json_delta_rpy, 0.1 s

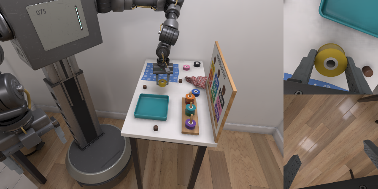R 484 -315 1048, 0 0 -100, 0 100 0, 110. L 380 366 860, 0 0 -100, -78 -63 1, 49. Base. Camera 878 -301 1451, -55 54 -63, 73 68 -6

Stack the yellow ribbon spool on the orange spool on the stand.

{"left": {"position": {"x": 19.3, "y": 0.7, "z": 9.3}, "rotation": {"roll": 0.2, "pitch": -0.1, "yaw": -0.2}, "grip": 0.41}}
